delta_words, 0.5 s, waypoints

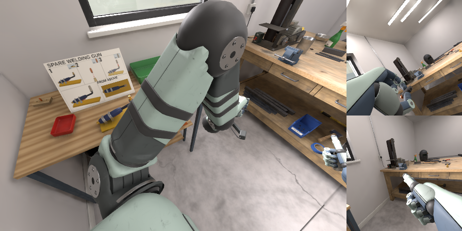R 463 417 210, -46 51 73, 82 -7 57, 0, tips 55 80 67, 19 34 50, 5 31 48, -10 29 45. L 287 398 382, 63 70 34, -42 68 -61, 0, tips 14 -29 90, 16 -46 92, 5 -38 53, -9 -36 47. Base. Head 52 49. Camera 1488, 0 75 66, 100 0 0

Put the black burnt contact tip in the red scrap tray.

R right 0 tipaway 0t499500500i500504498m500505497r500502497 L right 1 near 1 close 1t501493497i502506497r500500500 B496553555 E499500
